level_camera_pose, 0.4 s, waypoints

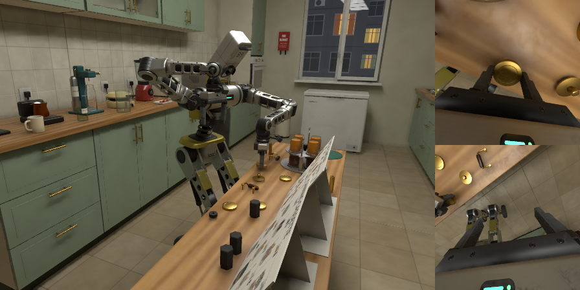R -14 256 1241, 0 100 0, -70 0 -71, 110. L 237 530 1444, 0 100 0, -17 0 -99, 56. Base. Camera 557, 0 29 96, 100 -1 0
R497564560500600500430500429110 L559633611500600500483500401056 B500500500

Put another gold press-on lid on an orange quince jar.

L566602613500600500483500401046
